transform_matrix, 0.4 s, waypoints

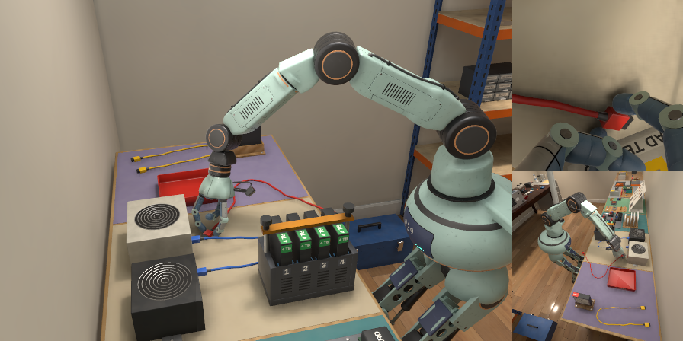R 601 -105 12, 22 26 -94, 60 72 34, 35, tips 0 28 102, 21 12 147, -20 13 147. Base. Camera 688 898 757, -18 -85 -49, -98 22 -2
matrix: -0.768 0.603 0.217 0.601 0.641 0.721 0.265 -0.105 0.003 0.342 -0.940 0.012; gripper: 0.035; thumb: 0.000 0.028 0.102; index: 0.021 0.012 0.147; middle: -0.020 0.013 0.147
base: 0.000 0.000 0.000

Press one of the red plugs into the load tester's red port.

matrix: -0.768 0.602 0.217 0.600 0.640 0.721 0.265 -0.106 0.003 0.343 -0.939 0.014; gripper: 0.036; middle: -0.021 0.012 0.146
